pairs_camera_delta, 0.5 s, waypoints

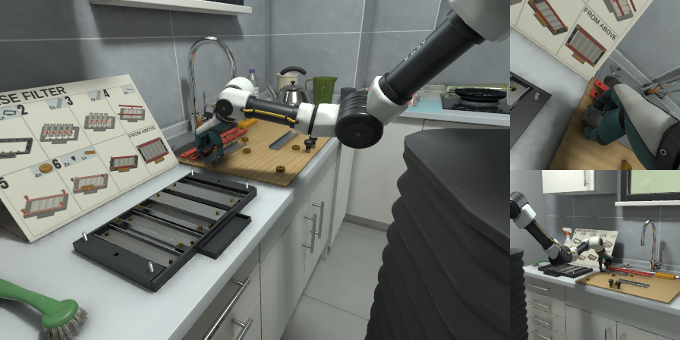R -134 -37 863, 3 91 42, -86 -19 48, 27, tips 14 18 124, 15 76 125, 6 43 74, -10 40 66, -22 39 60. Base. Camera 359, -2 -90 -43

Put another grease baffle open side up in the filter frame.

position x=+0 y=+0 z=+1 rotation rx=+0.1 ry=+0.0 rz=+0.0 grip=-10 thumb thumb_x=+0 thumb_y=+5 thumb_z=+0 index index_x=+0 index_y=-6 index_z=+0 middle middle_x=+0 middle_y=+0 middle_z=+0 ring ring_x=+0 ring_y=+1 ring_z=-1 little little_x=+0 little_y=+0 little_z=+0 | base forward=+0 left=+0 turn_left=+0.0
